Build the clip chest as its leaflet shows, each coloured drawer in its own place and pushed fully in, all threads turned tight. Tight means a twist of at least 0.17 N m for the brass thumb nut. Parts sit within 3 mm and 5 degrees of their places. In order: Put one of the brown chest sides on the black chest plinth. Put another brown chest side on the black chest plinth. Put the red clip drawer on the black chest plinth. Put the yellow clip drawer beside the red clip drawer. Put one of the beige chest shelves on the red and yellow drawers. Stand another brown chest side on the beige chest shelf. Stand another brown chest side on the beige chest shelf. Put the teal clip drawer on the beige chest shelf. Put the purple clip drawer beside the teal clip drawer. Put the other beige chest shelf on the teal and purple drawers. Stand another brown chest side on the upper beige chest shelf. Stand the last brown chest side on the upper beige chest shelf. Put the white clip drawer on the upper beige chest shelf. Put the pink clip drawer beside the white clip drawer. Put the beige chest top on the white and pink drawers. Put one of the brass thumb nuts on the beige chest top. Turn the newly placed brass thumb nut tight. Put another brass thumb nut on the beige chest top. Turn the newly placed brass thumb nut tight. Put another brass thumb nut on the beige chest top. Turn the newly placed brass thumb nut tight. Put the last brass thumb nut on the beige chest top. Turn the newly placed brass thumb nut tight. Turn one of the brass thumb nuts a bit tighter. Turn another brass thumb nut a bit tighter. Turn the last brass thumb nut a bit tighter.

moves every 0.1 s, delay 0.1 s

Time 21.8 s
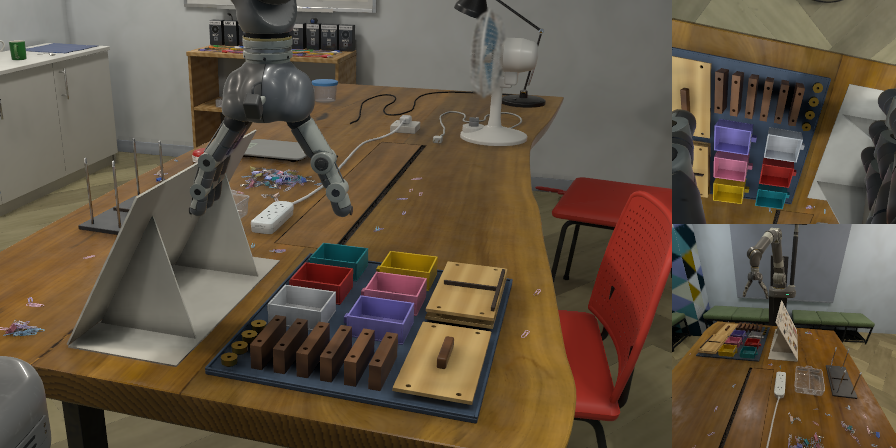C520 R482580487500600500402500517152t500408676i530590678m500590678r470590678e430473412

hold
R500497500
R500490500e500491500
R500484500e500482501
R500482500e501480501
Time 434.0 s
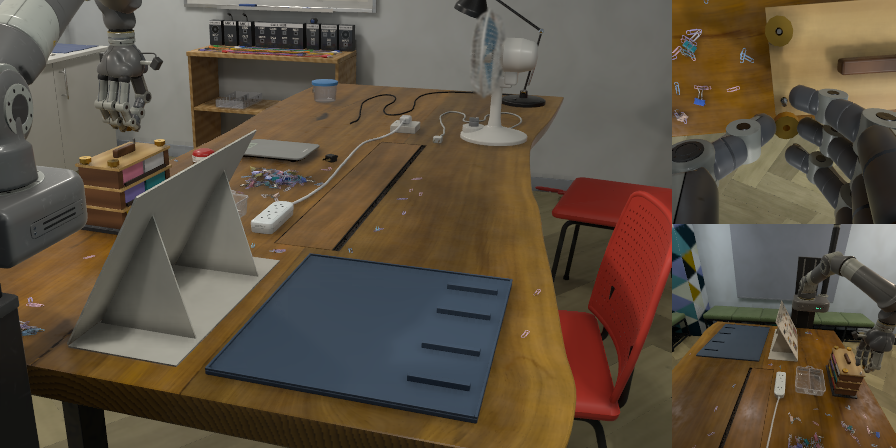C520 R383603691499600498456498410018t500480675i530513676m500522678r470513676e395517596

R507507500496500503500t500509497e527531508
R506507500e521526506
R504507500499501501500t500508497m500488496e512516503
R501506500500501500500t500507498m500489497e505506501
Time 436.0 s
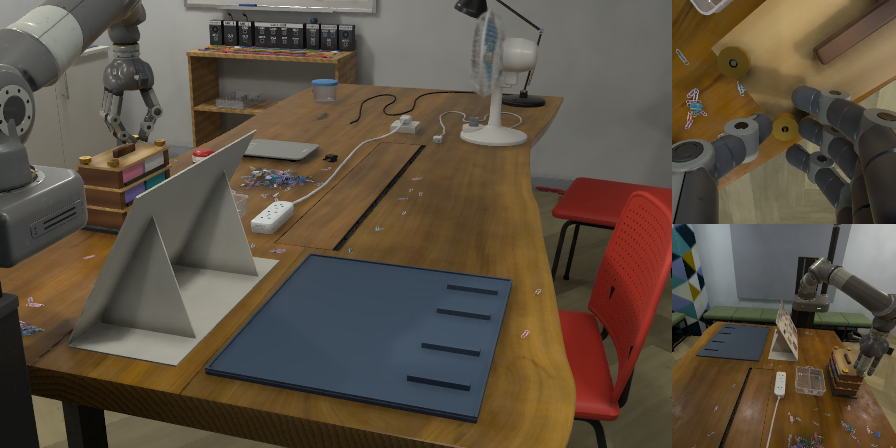C520 R385609690500600500407500464022t500477677i530515677m500523679r470513676e402518596

R500499500500553500500e472486499
R500499500501552500500m500498500
R500499500501551500500t500503499
R500499500500551500500
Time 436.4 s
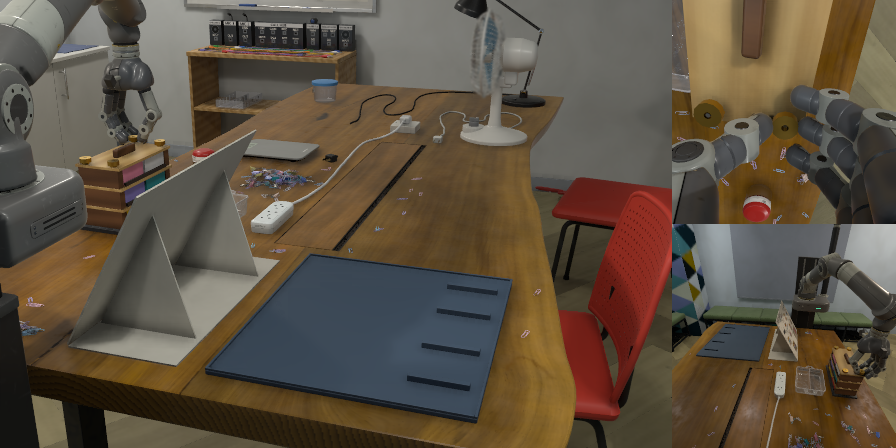C520 R385609690500600500410500543021t500478677i530514677m500522679r470514676e393514595

R500500500500551500500t500504499
R499500500500550500500m500497499
R499500500500550500500
R500500500500551500500
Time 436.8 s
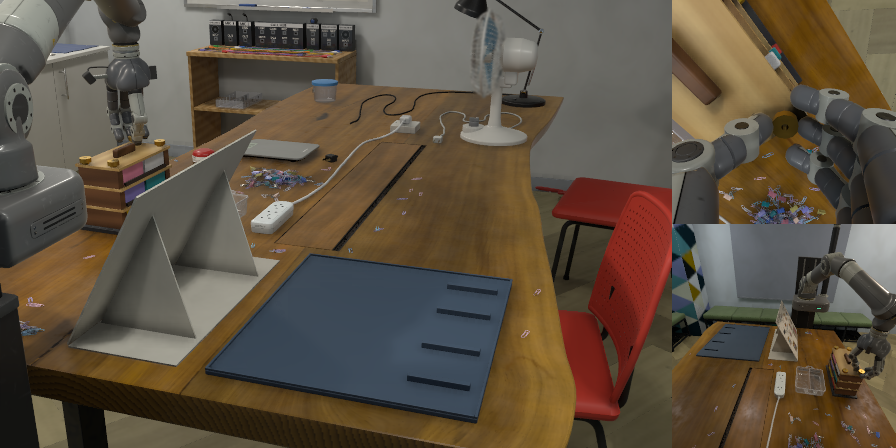C520 R385609690500600500457500590021t500478677i530514677m500522679r470514676e390513595

R500499500500551500500t500505499m500497499
R500500500500551500500
R500500501500551500500
R500499501500551500500t500506498
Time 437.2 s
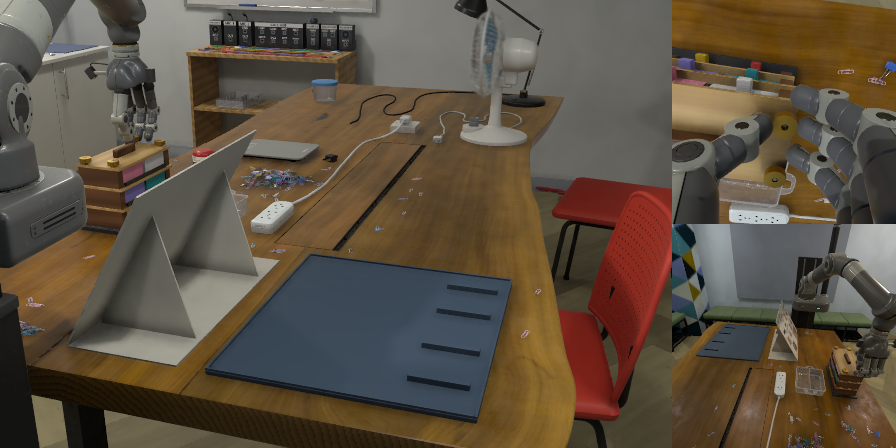C520 R385609690500600500534500594021t500478677i530514677m500522679r470514676e386513595

R500500501501551500500
R501500501501550500500m500496498
R501499500500550500500
R501500501500551500500t500506498
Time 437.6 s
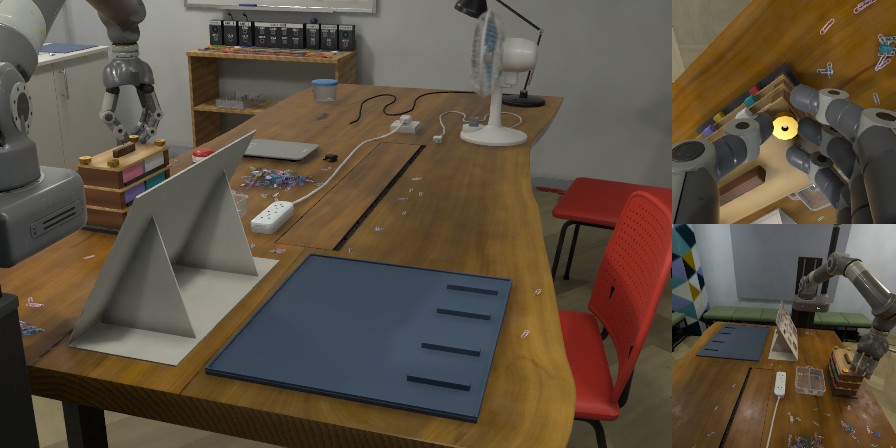C520 R385609690500600500590500543020t500479677i530514677m500522679r470514676e382512595

R501499500500551499500
R502499500500552499500
R502500500500553500500t500506498m500495499
R502499500500553500500
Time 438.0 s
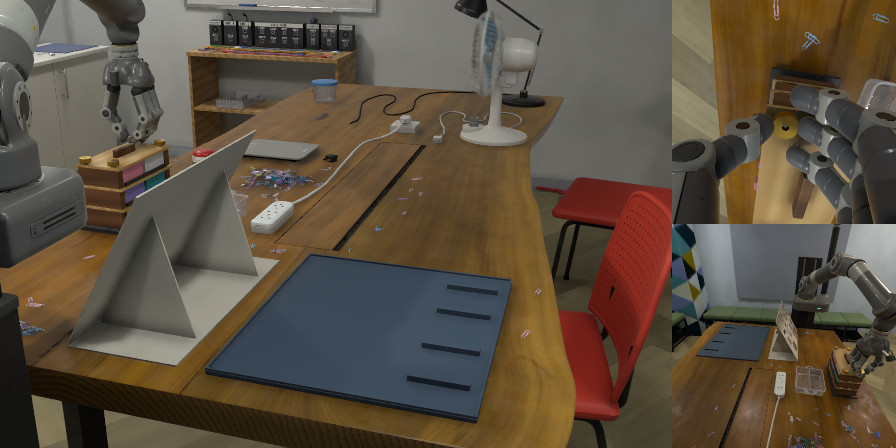C520 R385609690500600500590500456020t500479677i530514677m500522678r470514676e375513596

R502499500500553500500
R502500499500553499500
R501499499500553499500
R501499499500554500500t500507498m500495498
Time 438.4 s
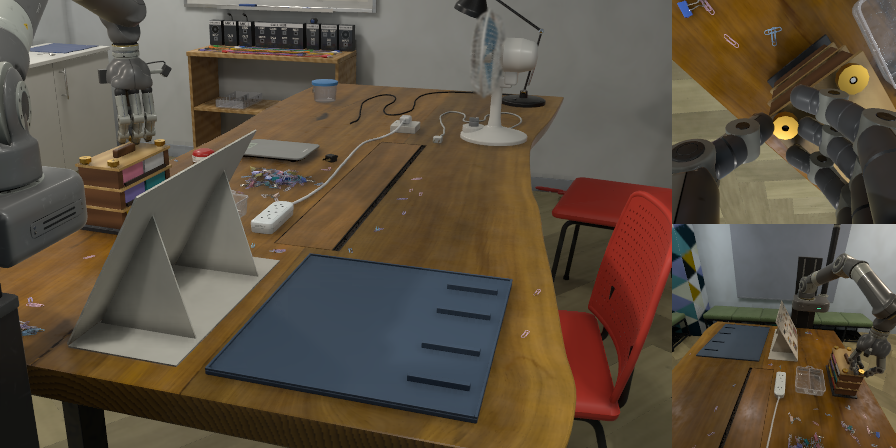C520 R385609691500600500539500408020t500479677i530514677m500522679r470514676e372515596

R501500499500554500500m500494498
R501500499500547500500
R501499499500534500500
R501500498500523500500e487507501
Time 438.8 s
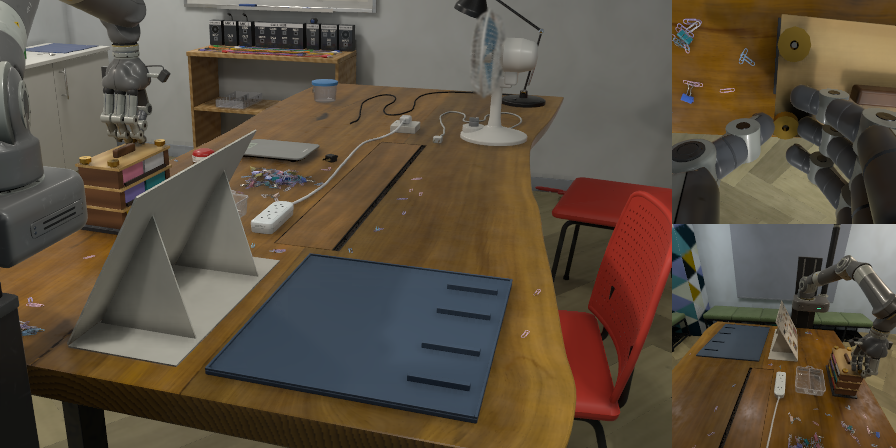C520 R385609691500600500457500410019t500479677i530514677m500522679r470514676e366517596

R500499499500513500500
R500499499t500506497m500493498e493505501
hold
hold
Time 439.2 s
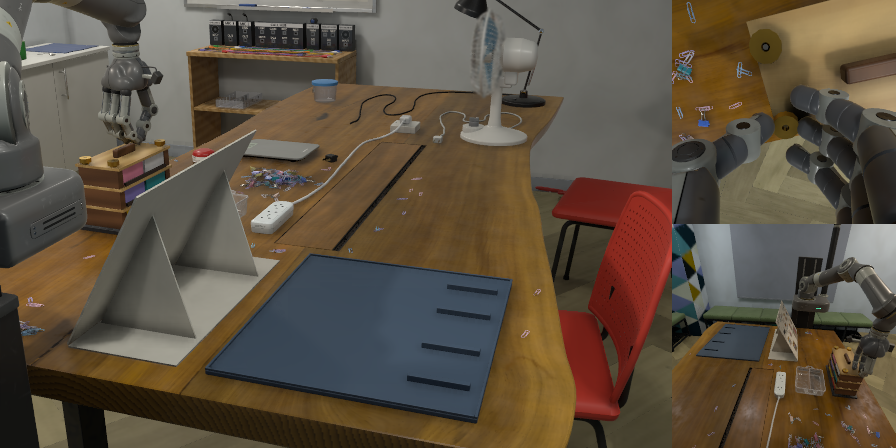C520 R385609691500600500442500418019t500479677i530514677m500522679r470514676e362520596

R500498499500495500500t500504497i500503500m500496498r500502500
R500497499500489500500t500497498i500510501m500502498r500509501
R500497499500478500500t500497498i500510501m500503498r500510502
R500498499500467500500t500496498i500509501m500504499r500509502
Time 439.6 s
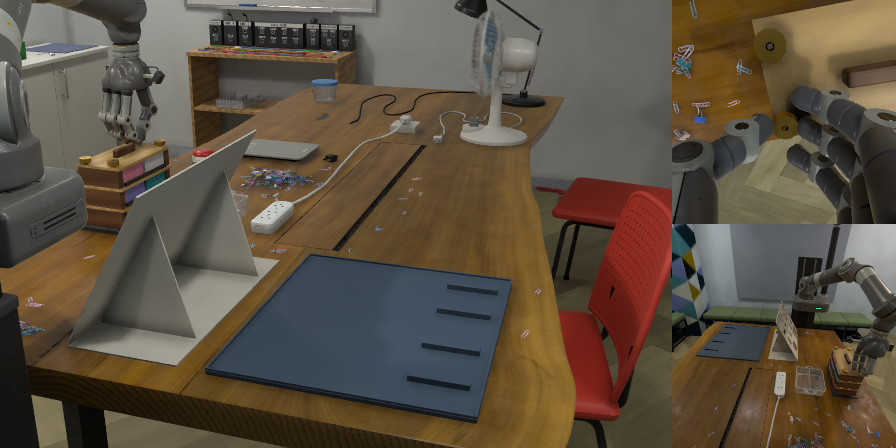C520 R385609691500600500453500412021t500478675i530519677m500522677r470518676e363518596

R500500500500457500500t500496499m500504500
R500501500500450500500t500496501m500501501r500503500
R501500500500448500500m500500501r500502500
R500499500500447500500t500498502m500500501
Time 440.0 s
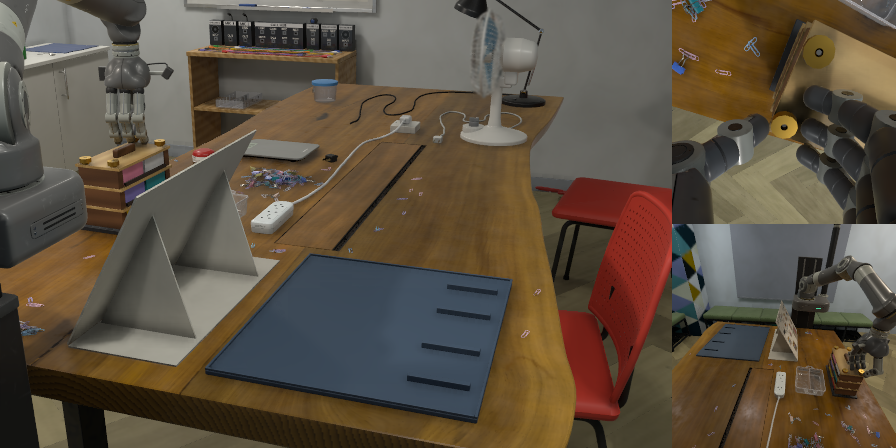C520 R385609690500600500520500402029t500474674i530525678m500526677r470525678e368516596

R500499500500447500500
R500500499500447500500
R500500499500447500500
R500500500500447500500
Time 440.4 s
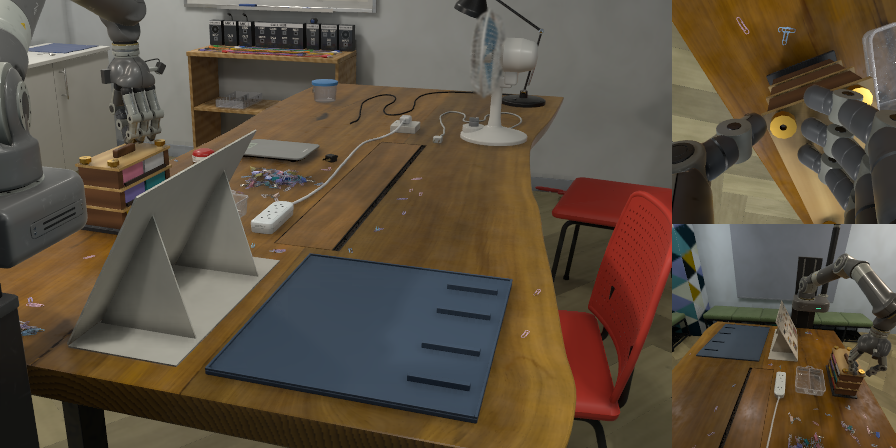C520 R385609690500600500579500439030t500472676i530525678m500526678r470525678e371514596

R500500500500447500500
R501500500500447500500
R500500500500448500500
R500500500500449500500
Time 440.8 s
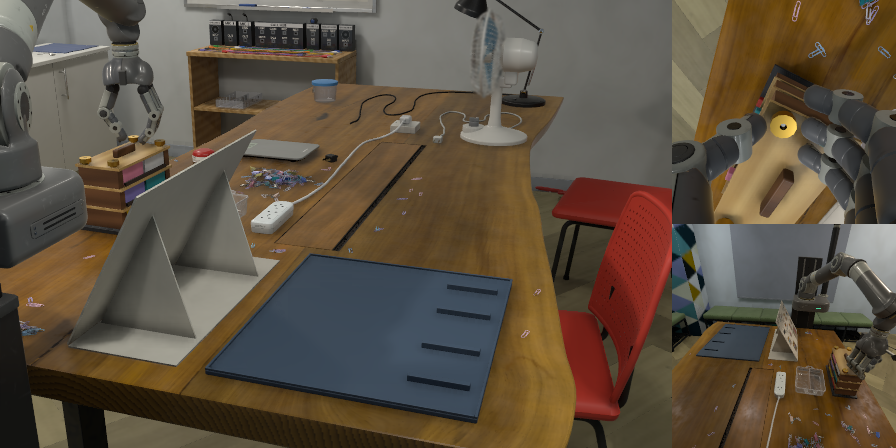C520 R385609690501600500596499527030t500472676i530525678m500526678r470525678e378513595

R500499500499450500500
R500499500499450500500
R500500500500449500500
R500500500500449501500
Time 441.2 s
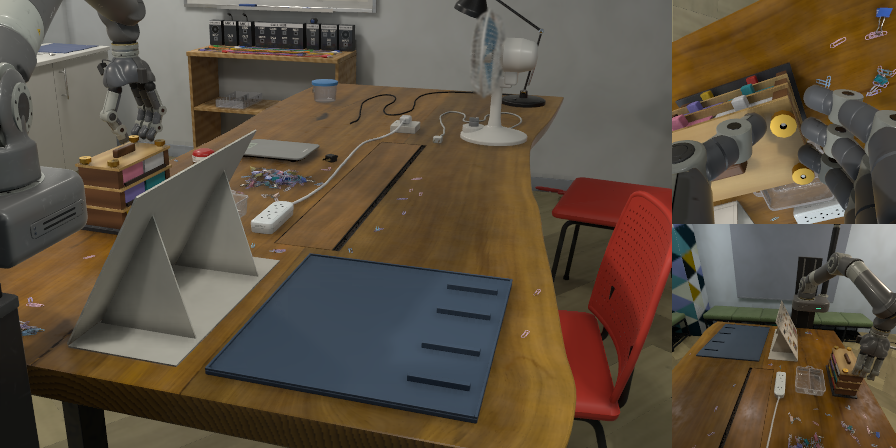C520 R385609691501600500550500587030t500472676i530525678m500526678r470525678e382512595

R500499499500450500500
R500500500500450500500
R500500500499449500500
R501500500499450500500
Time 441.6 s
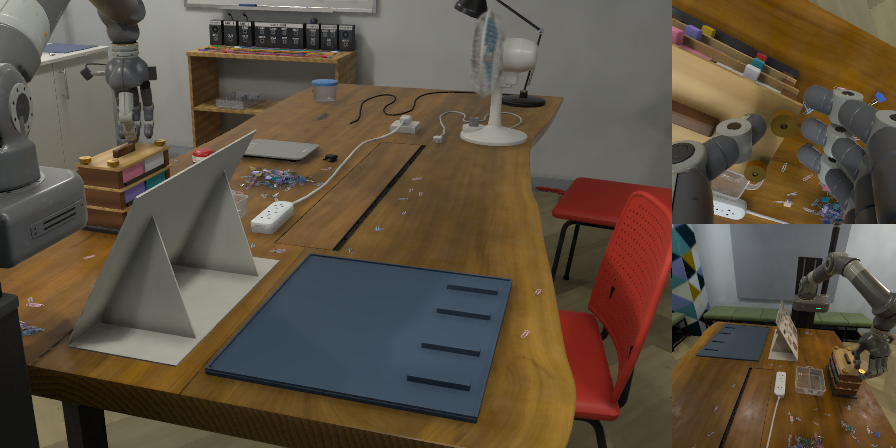C520 R385608690500600500474500597030t500472676i530525678m500526678r470525678e386513595

R501500500500450500500
R500500499500449500500
R500500500500449500500
R499500500500450500500
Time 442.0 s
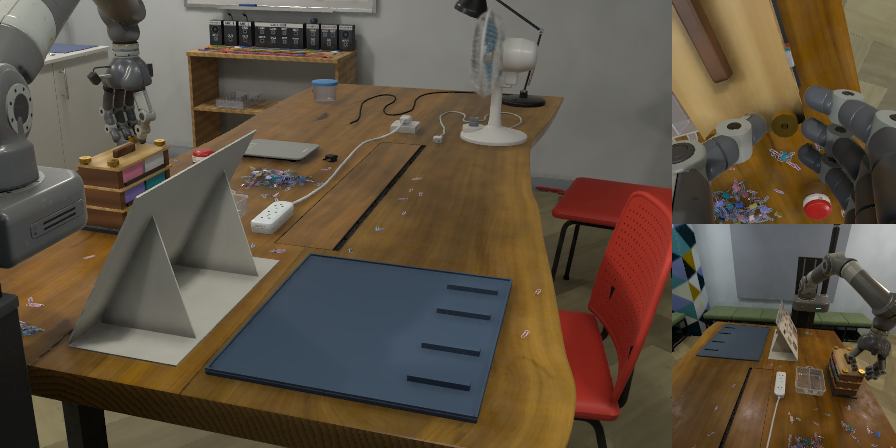C520 R385609690500600500413500550030t500472676i530525678m500526678r470525678e390513595

R500500500500450500500
R500500500500449500500
R501500500500449500500
R500500499499450500500e514506501
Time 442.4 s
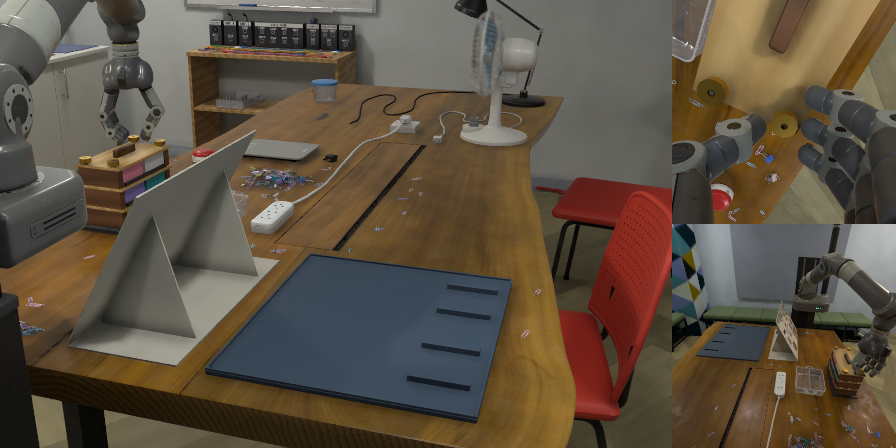C520 R385608691500600501403500474030t500472676i530525678m500526678r470525678e394514595

R500500499499452500500e521510501
R501500501500458500500
R500500501500465500500
R498500500500473500500
